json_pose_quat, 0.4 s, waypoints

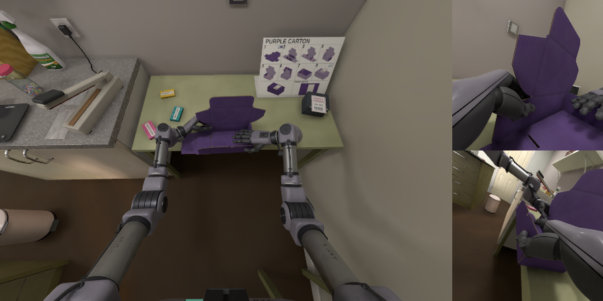R 555 -123 794, -2 31 -95, 27 92 29, 58, tips 48 75 96, 30 143 97, 5 153 102, -20 145 98, -44 123 85. L 659 83 839, 4 -87 -50, -88 21 -43, 0, tips 18 -43 124, 21 -58 125, 5 -50 124, -11 -47 119, -29 -52 109. Base. Head 0 66. Camera 221 1 1511, 41 0 -91, 0 -100 0
{"right": {"position": [0.555, -0.123, 0.794], "rotation": [0.034, -0.134, -0.979, -0.152], "gripper": 0.058, "thumb": [0.048, 0.075, 0.096], "index": [0.030, 0.143, 0.097], "middle": [0.005, 0.153, 0.102], "ring": [-0.020, 0.145, 0.098], "little": [-0.044, 0.123, 0.085]}, "left": {"position": [0.659, 0.083, 0.839], "rotation": [0.240, 0.452, -0.739, 0.439], "gripper": 0.000, "thumb": [0.018, -0.043, 0.124], "index": [0.021, -0.058, 0.125], "middle": [0.005, -0.050, 0.124], "ring": [-0.011, -0.047, 0.119], "little": [-0.029, -0.052, 0.109]}, "base": [0.000, 0.000, 0.000], "head": [-0.001, 1.151]}

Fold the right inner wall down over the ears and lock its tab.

{"right": {"position": [0.551, -0.127, 0.825], "rotation": [0.041, -0.136, -0.978, -0.154], "gripper": 0.057, "thumb": [0.047, 0.076, 0.096], "index": [0.031, 0.143, 0.097], "little": [-0.044, 0.121, 0.087]}, "left": {"position": [0.656, 0.081, 0.837], "rotation": [0.241, 0.449, -0.740, 0.439], "thumb": [0.021, -0.078, 0.104], "index": [0.019, -0.034, 0.113], "middle": [0.005, -0.041, 0.119]}}
